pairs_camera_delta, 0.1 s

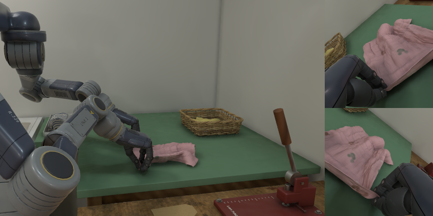R -66 169 921, 10 92 37, 91 -23 33, 0, tips 15 42 124, 22 51 126, 4 47 126, -12 46 121, -28 49 110. L -112 129 1095, 16 97 16, -98 17 -6, 0, tips 15 -43 125, 22 -51 126, 6 -48 125, -13 -47 122, -28 -49 110. Base. Camera 385, 2 -98 -21

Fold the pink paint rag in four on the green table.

R: position x=-1 y=+2 z=-1 rotation rx=+0.1 ry=+0.1 rz=+0.0 grip=+1 thumb thumb_x=+6 thumb_y=+38 thumb_z=-22 index index_x=-4 index_y=-24 index_z=-12 middle middle_x=+1 middle_y=-11 middle_z=-7 ring ring_x=+0 ring_y=+0 ring_z=+0 little little_x=+0 little_y=+1 little_z=+0 | L: position x=-2 y=+2 z=+0 thumb thumb_x=+6 thumb_y=-39 thumb_z=-23 index index_x=-4 index_y=+25 index_z=-12 middle middle_x=-2 middle_y=+11 middle_z=-6 little little_x=+0 little_y=-1 little_z=+0 | base forward=+0 left=+0 turn_left=+0.0
